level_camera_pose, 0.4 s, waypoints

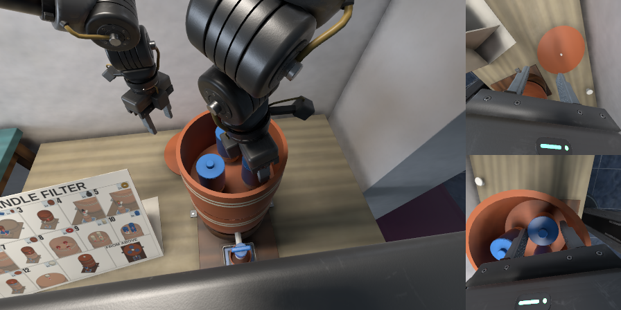R 44 382 230, 18 98 8, 39 1 -92, 64. L -193 455 399, 0 100 0, 51 0 86, 54. Base. Head -7 57. Camera 717, 0 84 54, 100 0 0
R511595308518598508539501408064 L452614350500600500551500586054 B500500500 E500500

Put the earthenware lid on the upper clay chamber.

R514577314516598507539501408064 L460634363500600500544500590030
